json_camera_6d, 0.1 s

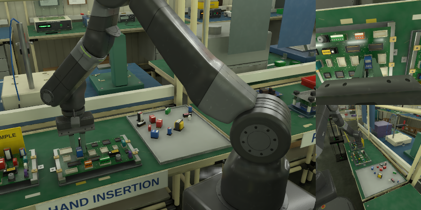R -257 146 975, 1 91 41, -92 17 -35, 19. Camera 588, -1 -91 -42
{"arm": {"position": [-0.257, 0.146, 0.975], "rotation": [0.390, 0.378, -0.839, -0.921, 0.169, -0.352], "gripper": 0.019}}

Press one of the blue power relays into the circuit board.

{"arm": {"position": [-0.258, 0.141, 0.974], "rotation": [0.390, 0.379, -0.839, -0.921, 0.170, -0.351], "gripper": 0.029}}
